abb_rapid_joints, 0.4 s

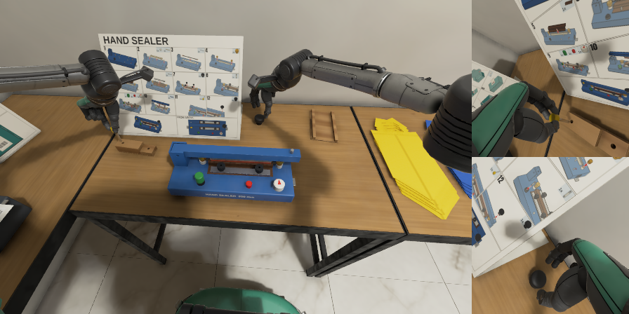R joints 94 15 -102 53 87 -40 12, 696 -31 63, -1 0 -100, 87 50 -1, 47, tips 15 16 124, 23 77 125, 7 77 125, -10 40 66, -22 39 59. L joints 114 58 -121 97 57 -82 91, 547 397 98, -16 13 -98, -64 -77 0, 7, tips 15 -37 124, 24 -60 125, 5 -59 125, -10 -42 56, -22 -41 51. Torso joints 213. Base. Head 4 43. Camera 152 7 495, 61 6 -79, 8 -100 -1
T_ROB_R: MoveAbsJ [93.9,14.9,-102.0,52.7,87.1,-40.0,11.7], vmax, fine, tool0;
T_ROB_R: g_MoveTo 46.7;
T_ROB_R: Set_thumb [14.6,15.8,124.1];
T_ROB_R: Set_index [23.4,77.5,125.0];
T_ROB_R: Set_middle [6.9,77.5,125.3];
T_ROB_R: Set_ring [-9.7,40.3,65.9];
T_ROB_R: Set_little [-21.6,39.1,59.3];
T_ROB_L: MoveAbsJ [113.9,58.3,-121.2,96.8,57.5,-81.8,91.2], vmax, fine, tool0;
T_ROB_L: g_MoveTo 7.1;
T_ROB_L: Set_thumb [14.7,-37.3,124.1];
T_ROB_L: Set_index [23.8,-59.8,125.3];
T_ROB_L: Set_middle [5.5,-59.0,125.0];
T_ROB_L: Set_ring [-10.0,-42.2,56.1];
T_ROB_L: Set_little [-21.8,-41.4,51.2];
Set_torso [213.2];
Set_base [0.0,0.0,0.0];
Set_head [4.4,42.7];

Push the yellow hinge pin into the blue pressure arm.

T_ROB_R: MoveAbsJ [92.6,14.4,-102.0,51.7,86.2,-38.7,11.7], vmax, fine, tool0;
T_ROB_R: g_MoveTo 47.2;
T_ROB_R: Set_thumb [14.7,15.2,124.6];
T_ROB_R: Set_ring [-9.7,40.3,66.1];
T_ROB_R: Set_little [-21.3,39.1,59.3];
T_ROB_L: g_MoveTo 0.0;
T_ROB_L: Set_thumb [16.0,-50.3,119.6];
T_ROB_L: Set_index [22.1,-52.3,122.4];
T_ROB_L: Set_middle [6.2,-53.0,122.8];
T_ROB_L: Set_ring [-10.5,-41.8,56.6];
T_ROB_L: Set_little [-21.1,-40.6,51.9];
